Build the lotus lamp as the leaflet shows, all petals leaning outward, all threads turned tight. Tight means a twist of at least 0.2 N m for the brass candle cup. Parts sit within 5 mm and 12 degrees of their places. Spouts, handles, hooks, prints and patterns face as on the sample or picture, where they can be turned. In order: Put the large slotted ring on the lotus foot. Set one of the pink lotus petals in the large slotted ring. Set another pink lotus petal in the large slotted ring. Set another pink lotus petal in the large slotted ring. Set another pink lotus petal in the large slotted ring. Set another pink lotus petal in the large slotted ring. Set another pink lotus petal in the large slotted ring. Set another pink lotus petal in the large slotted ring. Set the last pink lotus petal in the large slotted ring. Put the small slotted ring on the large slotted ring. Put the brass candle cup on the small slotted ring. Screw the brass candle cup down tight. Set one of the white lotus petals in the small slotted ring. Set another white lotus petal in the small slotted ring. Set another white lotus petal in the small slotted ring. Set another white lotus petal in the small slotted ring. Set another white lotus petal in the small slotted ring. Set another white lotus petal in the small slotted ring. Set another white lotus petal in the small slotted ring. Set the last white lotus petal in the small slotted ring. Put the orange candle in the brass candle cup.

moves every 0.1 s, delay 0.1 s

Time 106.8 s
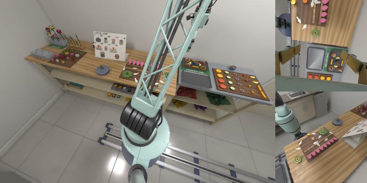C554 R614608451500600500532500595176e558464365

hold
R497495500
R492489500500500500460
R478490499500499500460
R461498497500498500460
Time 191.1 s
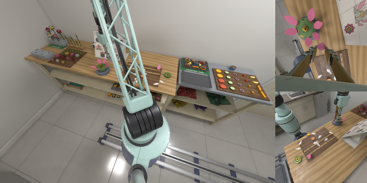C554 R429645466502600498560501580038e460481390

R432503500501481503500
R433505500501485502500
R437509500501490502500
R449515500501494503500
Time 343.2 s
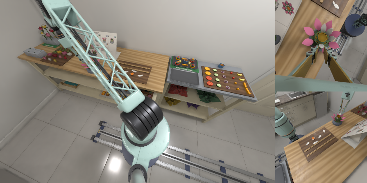C554 R358653469525597494504493400026e410524394

hold
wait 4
R499498500
R498491501
R499483501
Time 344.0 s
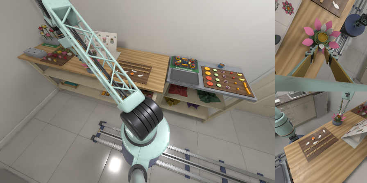C554 R358652469525597494504493400032e410523394

R505475501
R518474500500501501494
R539480498500502501500
R556488497500503502500
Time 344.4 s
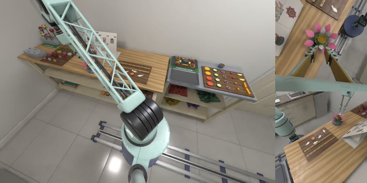C554 R362643469524597494503493400032e416513392

R565495497501505502500
R566498496501507503500
R566501496501507503500
R565502497501507503500
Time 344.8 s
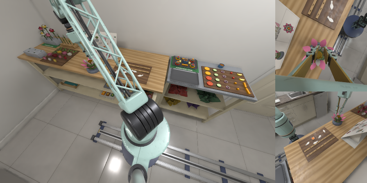C554 R392641467519598495495496400026e434495390

R565503496502508503500
R565504496502508502500
R565506496501508502500
R564507496501508502500
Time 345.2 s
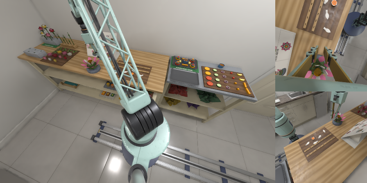C554 R416643465514599497485499401026e452483389

R565508496502507502500
R565509495502507502500
R564511496502507503500
R563514496502508503500
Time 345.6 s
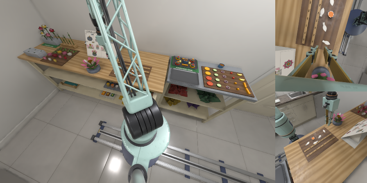C554 R444647463508600498475500403026e470477389

R563515496502508502500
R562518496501507501500
R560522496501506501500
R556527496501505501500
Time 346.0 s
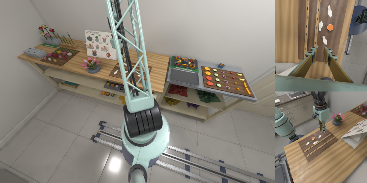C554 R470654461502600500464501407026e486475392

R546531497501504500500
R533531498
R518525499
R508517499
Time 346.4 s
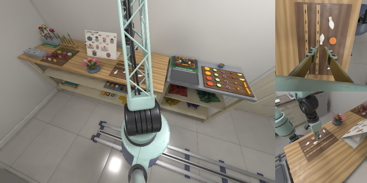C554 R488666460500600501460501408026e495481400

R501508500
hold
hold
R500500500500500500500
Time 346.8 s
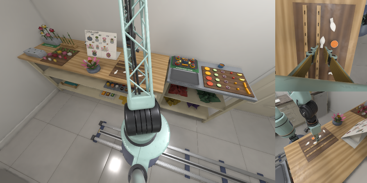C554 R489669460502600501460502408026e494482401

hold
R500500500
hold
hold
hold
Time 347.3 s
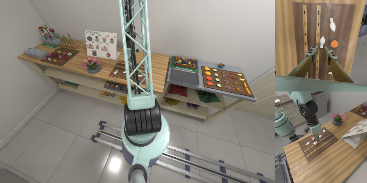C554 R489669460502600501460502408026e494482401

R500506500
R499511500
R499515500499500500500
R499514500
R500512500
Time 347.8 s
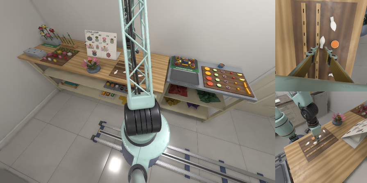C554 R488674460502600500460501408026e494486405

R500509500
R500504500500500500500
R500502500499500500486
hold
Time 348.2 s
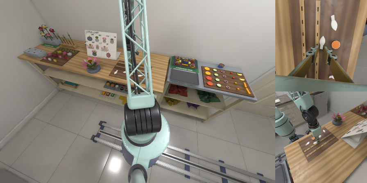C554 R488676460501600501460501408026e493487406

hold
hold
R500502499
R500502499500500500500
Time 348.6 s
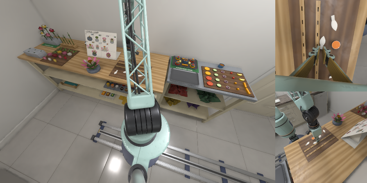C554 R488677460502600500460501408012e493487406

hold
hold
R500500499
R500494499
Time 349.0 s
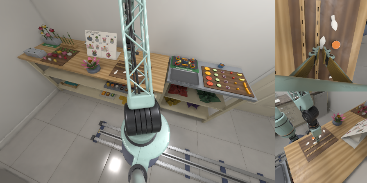C554 R488677460501600501460501408012e494487406

R499486502
R495477511500499500500
R490475522500497500500
R483479537500493500500
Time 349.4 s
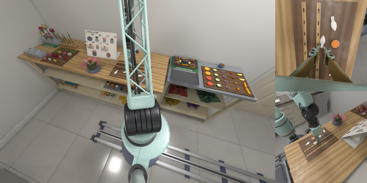C554 R487670462501600501461501408012e493483402

R478487549499490500500
R475494557500488500500
R474498558500487500500
R473500558501486501500
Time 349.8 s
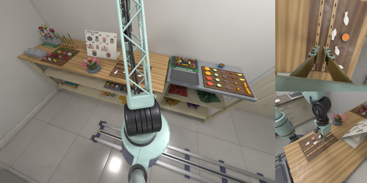C554 R478665483502600499475499403012e488492409

R474503558502486501500
R474505558503487501500
R474508557503487501500
R477516552502489501500
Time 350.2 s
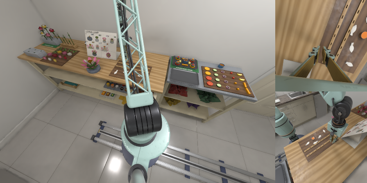C554 R467665507502600498494498400012e482508421

R481522544503492501500
R488526528503495501500
R494526513
R499520504
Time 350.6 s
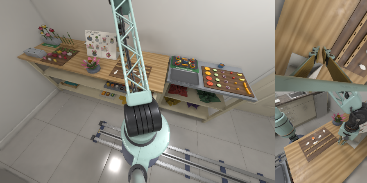C554 R461674522502600498505498400012e479523429

R500513501
hold
hold
R500500500501500500500
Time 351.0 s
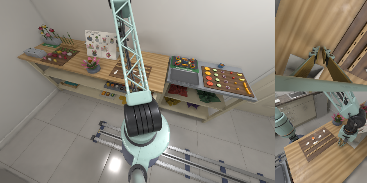C554 R461679523501600500505500400012e479524430

hold
hold
hold
R500500500500500500514
hold
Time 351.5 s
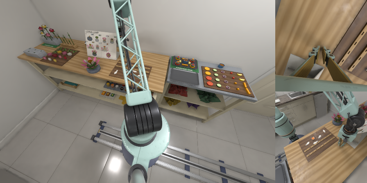C554 R461679523501600501505501400012e479523429

hold
hold
R500499500
R500492500
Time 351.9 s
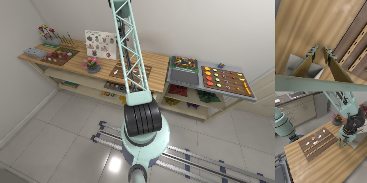C554 R461679523501600501505500400026e479523429

R500484499
R503474495500499500500
R507470487500497500540
R515472472500489500540
